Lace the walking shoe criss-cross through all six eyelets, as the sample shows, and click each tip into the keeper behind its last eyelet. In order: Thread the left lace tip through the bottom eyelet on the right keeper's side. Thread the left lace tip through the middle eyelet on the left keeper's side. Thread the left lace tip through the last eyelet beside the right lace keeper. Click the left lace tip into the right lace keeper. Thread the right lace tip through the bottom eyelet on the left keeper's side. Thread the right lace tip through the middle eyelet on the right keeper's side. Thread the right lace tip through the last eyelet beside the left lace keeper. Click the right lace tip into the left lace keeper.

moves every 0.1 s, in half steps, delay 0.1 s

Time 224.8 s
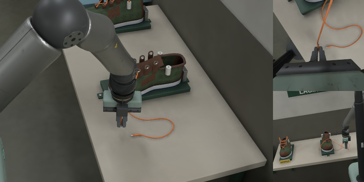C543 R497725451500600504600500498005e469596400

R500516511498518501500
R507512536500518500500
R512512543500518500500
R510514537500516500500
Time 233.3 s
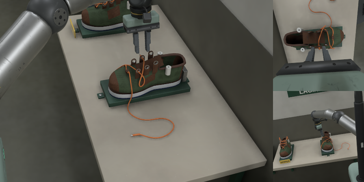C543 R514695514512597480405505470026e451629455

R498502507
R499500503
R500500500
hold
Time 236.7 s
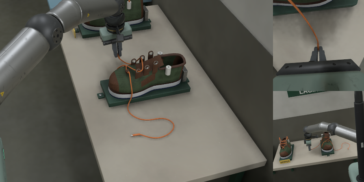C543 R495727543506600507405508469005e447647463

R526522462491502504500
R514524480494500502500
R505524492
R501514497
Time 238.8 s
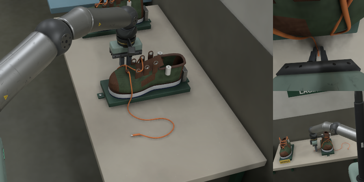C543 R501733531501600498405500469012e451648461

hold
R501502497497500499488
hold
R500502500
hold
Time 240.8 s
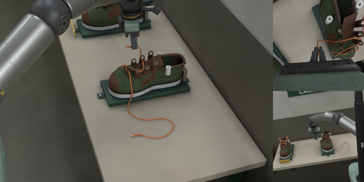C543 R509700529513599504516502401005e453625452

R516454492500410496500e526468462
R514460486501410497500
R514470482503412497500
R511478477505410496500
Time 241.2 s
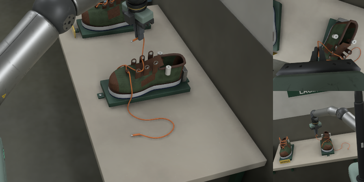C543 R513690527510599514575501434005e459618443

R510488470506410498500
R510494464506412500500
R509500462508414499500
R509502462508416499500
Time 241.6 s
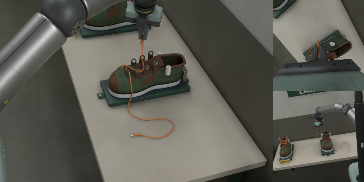C543 R515688520500598522600501496005e467614431

R512508463506426500500
R514518465507440502500
R514520469507458502500
R512518476505474502500
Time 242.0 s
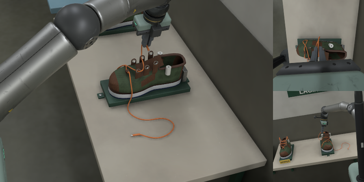C543 R518690512487596525589500546005e475618424

R507512489501488502500
R503504497500496500500
hold
hold
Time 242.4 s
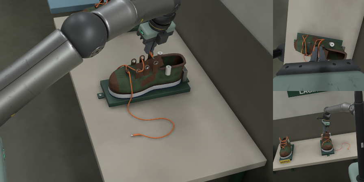C543 R519692510484596525584500554005e476619423

hold
hold
hold
hold
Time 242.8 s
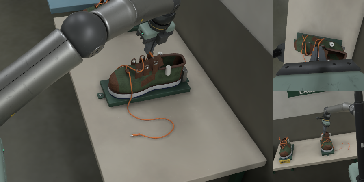C543 R519692510484596525584500554005e476619423

hold
hold
hold
R501506497500496500500
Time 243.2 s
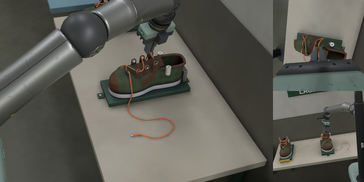C543 R519692510484596525584500554005e476619423

R502510495500492500500
R505512496500494500500
R503508497497500499500
R505506496495506498500
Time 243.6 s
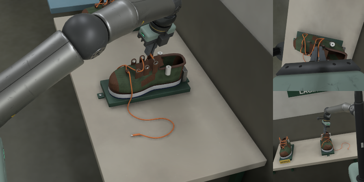C543 R520695509484596524582500557005e477620423

R507504495492510495500
R511506494488516492500
R513508489486520490500
R512510487484522491500
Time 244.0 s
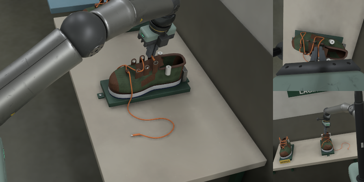C543 R521696508490598518587500549005e475619426

R513508482482524492500
R511506483483522494500
R509504484487518494500
R505502490492510496500
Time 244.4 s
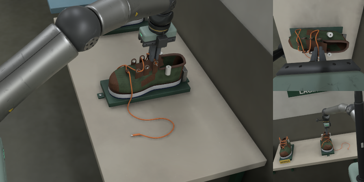C543 R524697504498600506594500533005e472619430

hold
R499500498
hold
R500500500
hold
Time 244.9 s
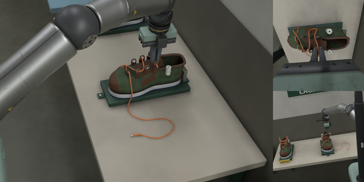C543 R524698503499600504595500530005e472619430

R500500500500500500510
R500500500500500500508
hold
hold
R500498500
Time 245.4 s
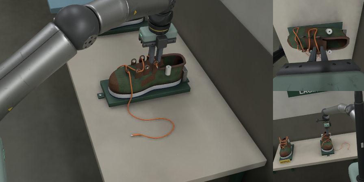C543 R524698503499600504595500530013e472619430

R499484503
R499470503500500500513
R500468500504500500500
R502476495512500504500
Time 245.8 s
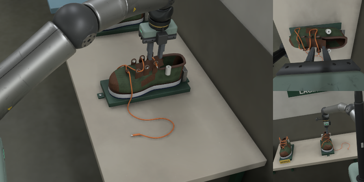C543 R524692503499600506595500530026e471617429

R506490483530500510500
R508502471544500515500
R511504466547500517500
R507504474541500512500
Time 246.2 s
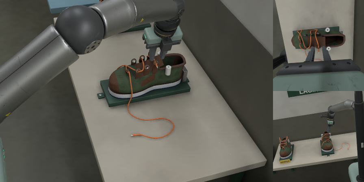C543 R526692498489594533595500530026e477611412

R505502485524500508500
hold
hold
hold
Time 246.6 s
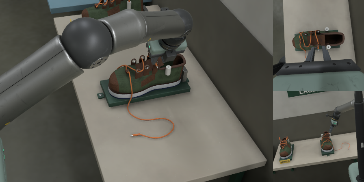C543 R527692496486589543595500530026e480611405

R498510501478504493491
R498518501455506487500
R495518504449504485500
R500518500454504485500
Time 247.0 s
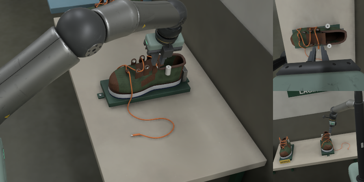C543 R526695496494598519596501528017e475612418

R500520500470504490500
R499520503
R503512497497500499500
R500504500
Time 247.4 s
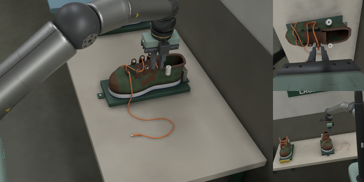C543 R526699496498600506597500526017e473615425

hold
hold
R500500500500500500483
hold
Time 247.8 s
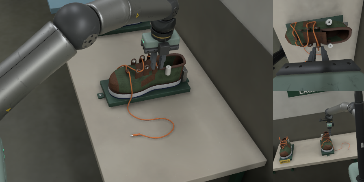C543 R526699496498600506596500526008e472615425

hold
hold
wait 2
R504504492519498506500
R505510485541496512500
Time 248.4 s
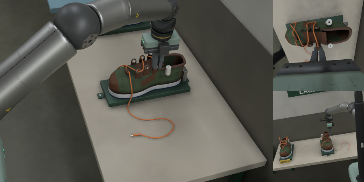C543 R526699497498600508596500527005e474614422

R505514485553496516500e552494393
R501512497555494516500
R501504502536496510500
R498500501512500504513
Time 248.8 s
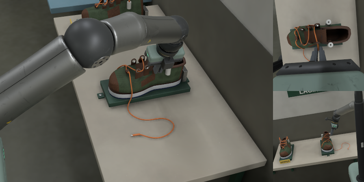C543 R527701494487590542595500530005e483615403

hold
hold
R502500499
hold
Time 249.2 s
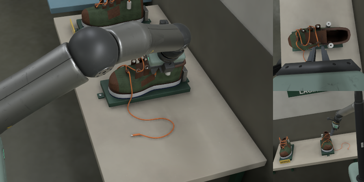C543 R527701495486588545595500530018e483615403

hold
hold
R500512504474500493500
R498522507449498483500
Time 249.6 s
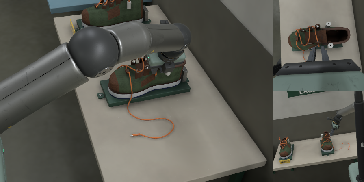C543 R527702494487590542596500530018e482615407

R495518515444498481500
R498514507451500482500
R500508504470500488500
hold
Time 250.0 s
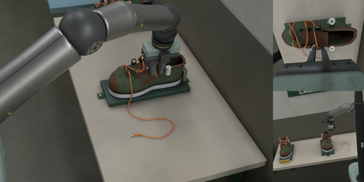C543 R526705497498600506595500531018e474618426

hold
hold
R500500500500500500482
hold
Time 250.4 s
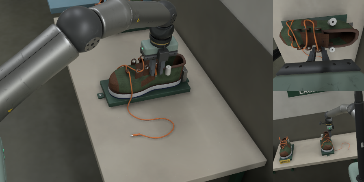C543 R526706497499600504595499531016e474618427

hold
hold
hold
hold
R505488485
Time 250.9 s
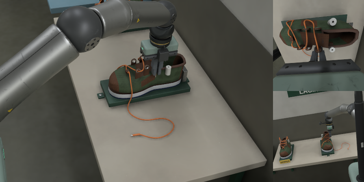C543 R526706497499600504595500531005e474618427

R509474467500502500500
R513466444503506501500
R519462426507508502500
R524454405510510503500
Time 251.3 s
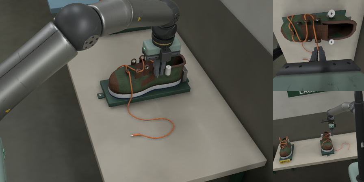C543 R528700487499600505596499528005e474609417

R524448393510512505500
R525446390512514504500
R527446389511514502500
R527448389510512503500
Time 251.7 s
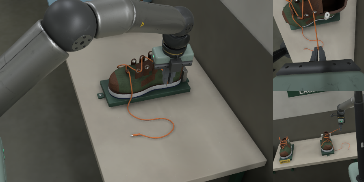C543 R534688464498599514598499518005e471597398

R525452397508512504500
R521462415507510502500
R515470432504506500500
R512478453
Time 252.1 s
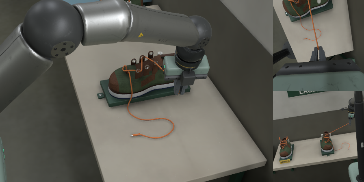C543 R539679443499598521599499510005e467591385

R508488471
R507498502500504500500
R504508533500508500500
R504518562502514499500
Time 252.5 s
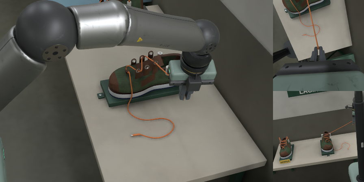C543 R540677440499598521600500507005e467591385

R507522581504518499500
R508526595504522500500
R509530610504526500500
R509532616504528499500
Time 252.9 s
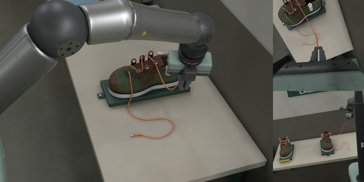C543 R542682459502597523600500492005e472598397

R507530615504526499500
R500528607504524499500
R491524595504522499500
R479518581504518499500
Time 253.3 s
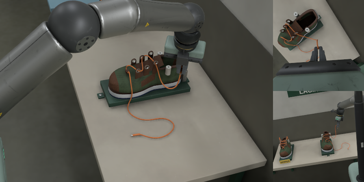C543 R543689484507597525596500473005e474607413

R471514566502514499500
R472514551502512499500
R477514536502508499500
R487518518
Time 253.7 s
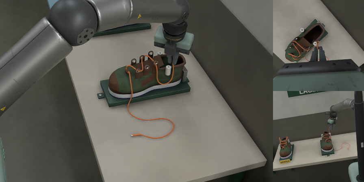C543 R537692497510596526593500463005e471609421

R496520506
R500512500
hold
hold
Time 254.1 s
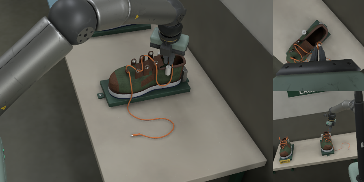C543 R536695499510596526593500462005e471610422

hold
hold
hold
hold
